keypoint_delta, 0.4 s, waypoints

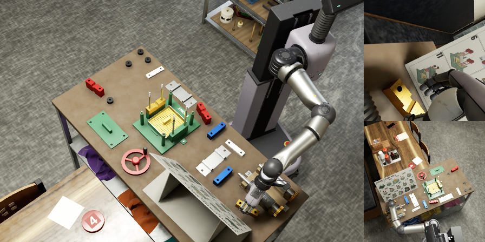R 360 1595 651, -10 99 7, -54 1 -84, 46, tips 13 10 105, 18 69 105, 3 68 105, -10 69 102. Base. Camera 1646, 5 84 54, 100 -6 0

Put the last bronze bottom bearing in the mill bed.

R499532501501500503498500494t500500499i500500500m500500500r500500500 B500500500
